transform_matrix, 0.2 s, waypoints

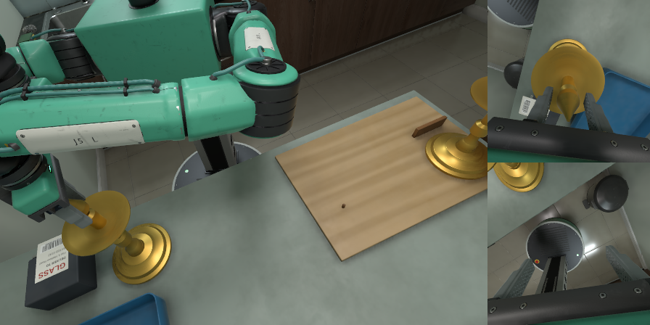R 348 -203 267, 0 1 -100, 0 -100 -1, 110. L 555 -82 259, 1 0 -100, 84 54 1, 48. Camera 771 263 642, -59 -9 -80, 3 99 -13
right matrix: 1.000 0.000 -0.004 0.348 0.000 -1.000 0.007 -0.203 -0.004 -0.007 -1.000 0.267; gripper: 0.110
left matrix: -0.538 0.843 0.011 0.555 0.843 0.538 0.005 -0.082 -0.002 0.012 -1.000 0.259; gripper: 0.048

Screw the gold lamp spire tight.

right matrix: 1.000 0.000 -0.005 0.349 0.000 -1.000 0.007 -0.203 -0.005 -0.007 -1.000 0.267
left matrix: -0.539 0.842 0.010 0.555 0.842 0.539 0.005 -0.083 -0.001 0.011 -1.000 0.264
